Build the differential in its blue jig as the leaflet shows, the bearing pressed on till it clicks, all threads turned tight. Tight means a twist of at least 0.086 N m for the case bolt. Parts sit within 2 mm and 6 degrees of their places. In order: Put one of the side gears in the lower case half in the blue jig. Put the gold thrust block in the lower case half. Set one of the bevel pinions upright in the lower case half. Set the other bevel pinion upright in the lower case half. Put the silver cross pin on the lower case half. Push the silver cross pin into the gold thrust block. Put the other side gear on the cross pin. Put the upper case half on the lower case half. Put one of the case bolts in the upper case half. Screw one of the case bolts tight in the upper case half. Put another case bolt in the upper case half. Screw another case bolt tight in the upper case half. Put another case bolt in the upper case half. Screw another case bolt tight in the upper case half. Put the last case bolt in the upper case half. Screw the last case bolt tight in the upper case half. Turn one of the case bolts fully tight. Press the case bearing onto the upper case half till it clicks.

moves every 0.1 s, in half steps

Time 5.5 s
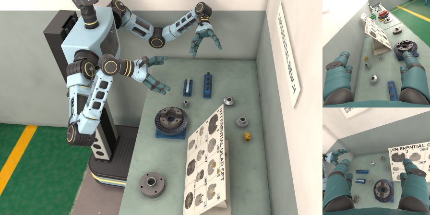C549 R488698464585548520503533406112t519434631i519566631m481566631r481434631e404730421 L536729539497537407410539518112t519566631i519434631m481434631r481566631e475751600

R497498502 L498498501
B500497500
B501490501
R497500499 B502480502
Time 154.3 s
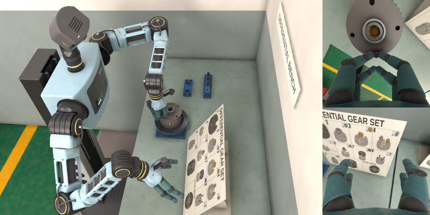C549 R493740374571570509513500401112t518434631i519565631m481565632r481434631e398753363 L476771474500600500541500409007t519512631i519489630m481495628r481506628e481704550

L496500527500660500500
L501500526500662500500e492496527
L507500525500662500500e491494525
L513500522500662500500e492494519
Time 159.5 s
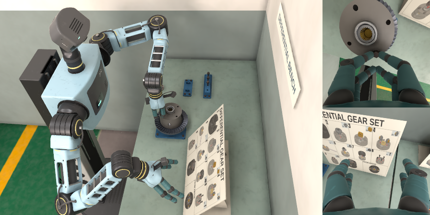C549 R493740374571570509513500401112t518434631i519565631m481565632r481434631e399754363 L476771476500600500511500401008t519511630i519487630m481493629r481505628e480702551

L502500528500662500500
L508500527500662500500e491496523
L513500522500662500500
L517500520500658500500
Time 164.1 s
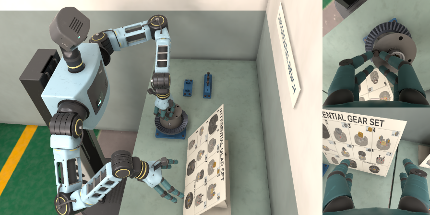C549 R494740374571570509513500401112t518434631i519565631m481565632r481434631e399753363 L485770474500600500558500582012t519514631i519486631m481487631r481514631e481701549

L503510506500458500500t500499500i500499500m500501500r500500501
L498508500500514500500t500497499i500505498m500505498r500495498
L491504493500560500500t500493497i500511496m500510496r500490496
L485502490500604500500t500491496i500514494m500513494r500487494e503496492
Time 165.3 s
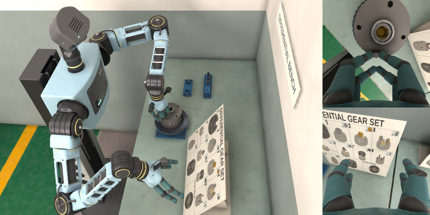C549 R493740374571570509513500401112t518434631i519565631m481565632r481434631e399753363 L477771473500600500569500428008t519512630i519487630m481495628r481507628e481701548

L485500524500662500500
L492500527500662500500
L498500529500660500500
L504500528500662500500
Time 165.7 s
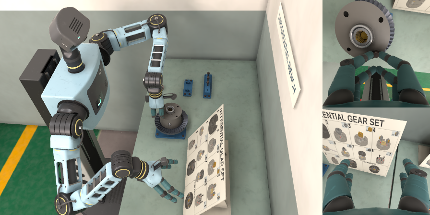C549 R493740374571570509513500401112t518434631i519565631m481565632r481434631e399754363 L476771477500600500489500401008t518512630i519487630m481495628r481507628e480701552

L508500527500662500500e491498525
L513500522500662500500e492494519
L517500520500658500500
L518498514500646500500
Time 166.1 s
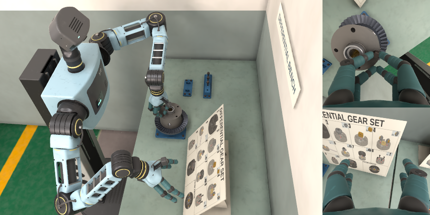C549 R493740374571570509513500401112t518434631i519565631m481565632r481434631e399753363 L478771480500600500417500445008t518512631i519487630m481495628r481507628e479701555

L517498510500624500500t500494497i500510496m500506497r500494497
L513496506500584500500t500498499i500504499m500502499r500498499
L506494503500546500500t500501500i500499500m500499500r500501500
L502492502t500503500i500497500m500497500r500503500
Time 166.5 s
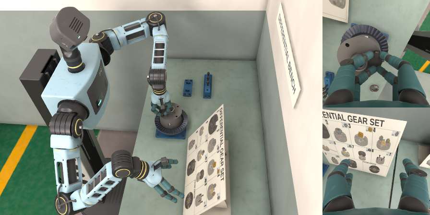C549 R494740374571570509513500401112t518434631i519565631m481565632r481434631e399753363 L480771481500600500401500487011t518514631i519486631m481493629r481508629e478701556

Lt500503500i500496500m500496500r500504500
Lm500497500r500503500
Li500499500
Lm500495501r500504501
Li500499500m500494502r500505502
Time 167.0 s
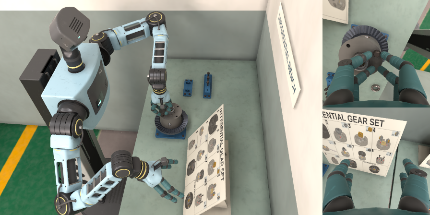C549 R494740374571570509513500401112t518434631i519565631m481565632r481434631e399753363 L480770481500600500401500488017t518517631i519484631m481490629r481511629e478701556

Lt500501500m500494502r500505502
Lm500495502r500504502
L494498501500484498500r500503501
L490494499500452498500m500496501
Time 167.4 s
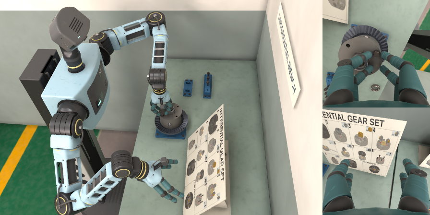C549 R493740374571570509513500401112t518434631i519565631m481565632r481434631e399753363 L480770481500600500401500487018t518517631i519483631m481485631r481516631e478701556

L485492496500414500500e501490496
L481494492500378500500m500499500
L480496489500356500500
L482498484500346500500
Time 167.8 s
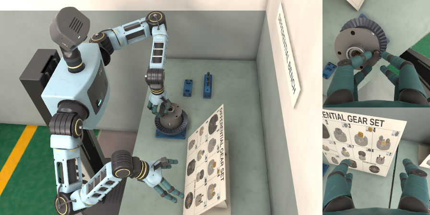C549 R494740374571570509513500401112t518434631i519565631m481565632r481434631e399753363 L478769480500600500423500436019t518518631i519483631m481482631r481517631e479700555

L485498480500340500500
L491500477500340500500
L495500476500338500500e509496475
L501500478500338500500e507492477
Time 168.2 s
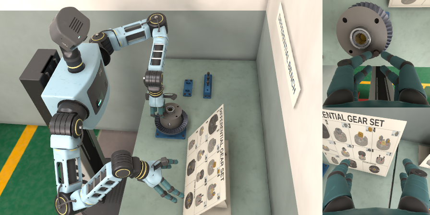C549 R494740374571570509513500401112t518434631i519565631m481565632r481434631e399753363 L476769476500600500499500400019t518518631i519483631m481482631r481517631e480700551

L505498479500338500500
L511498480500338500500
L516498484500338500500
L518500487500338498500
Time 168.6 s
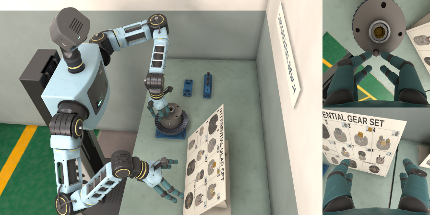C549 R494740374571570509513500401112t518434631i519565631m481565632r481434631e399754363 L478769473499600500577500436019t518518631i519483631m481482631r481517631e481699548

L521500493500338498500
L524500499500338500500
L525498505500338500500
L524500511500338500500e499496504
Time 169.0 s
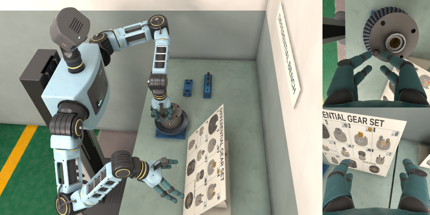C549 R494740374571570509513500401112t518434631i519565631m481565632r481434631e399754363 L482769472500600500598500518019t518518631i519483631m481482631r481517631e481700547

L520502513500348500500t500496500i500504500m500505500r500495500e497492510
L514506516500362500500
L510508515500396500500t500496500m500505500
L505510509500436500500t500496500i500504500m500505500r500496500
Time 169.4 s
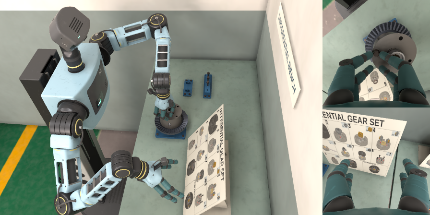C549 R494740374571570509513500401112t518434631i519565631m481565632r481434631e399753363 L485770474500600500558500582012t518514631i519486631m481487631r481513631e481699549

L501508504500486500500t500499500i500501500m500501500r500499500
L494506497500538500500t500497499i500506498m500506498r500494498
L489504491500584498500t500493497i500512495m500510495r500490495
L482502488500620498500t500491496i500514494m500512494r500487494
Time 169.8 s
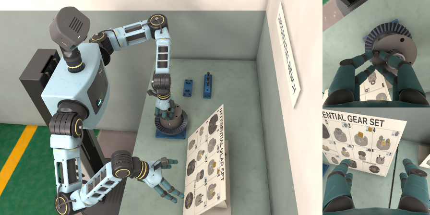C549 R494740374571570509513500401112t518434631i519565631m481565632r481434631e399753363 L484771473500600500563500577010t518513631i519486631m481492630r481508629e481700548

L478500489498644500500
L475500493498656500500t500491496i500515494m500508496
L472500500500660500500t500491497e501500494
L472500504500660498500e500496500
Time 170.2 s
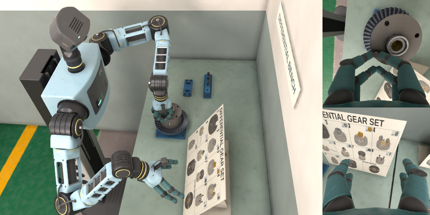C549 R494740373571570509513500401112t518434631i519565631m481565632r481434631e399753363 L481771471500600500600500508009t518512630i519487630m481494628r481506628e481701547

L473500510500662498500e499498504
L476500515500662500500e497496508
L481500521500662500500
L485500524500662500500
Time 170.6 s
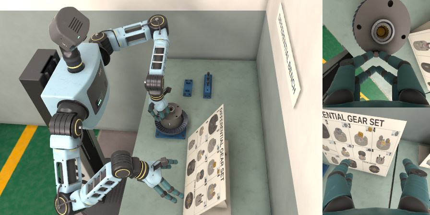C549 R493740374571570509513500401112t518434631i519565631m481565632r481434631e399753363 L477771473500600500569500428009t518512631i519487630m481494628r481506628e481700548

L490500528500662500500
L496500529500662500500
L502500528500660500500
L506500527500660500500e491500525
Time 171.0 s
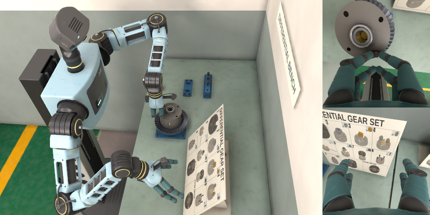C549 R493740374571570509513500401112t518434631i519565631m481565632r481434631e399753363 L476771477500600500489500401009t518512631i519487631m481494628r481506628e480700552

L511500525500662500500e491494523
L517500522500662500500
L520500517500654500500
L520500511500638500500
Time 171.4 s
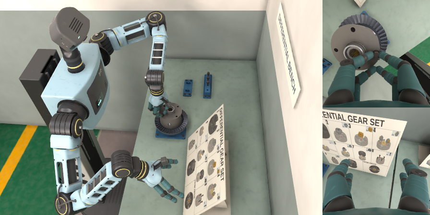C549 R493740374571570509513500401112t518434631i519565631m481565632r481434631e399754363 L478771480500600500417500445009t518512631i519487630m481494628r481506628e479700555

L517498506500604500500t500495498i500507497m500504498r500496498
L510494503500564500500t500499500i500499500m500499500r500501500
L504492501t500502500i500498500m500498500r500502500
Lt500504500i500496500m500496500r500504500
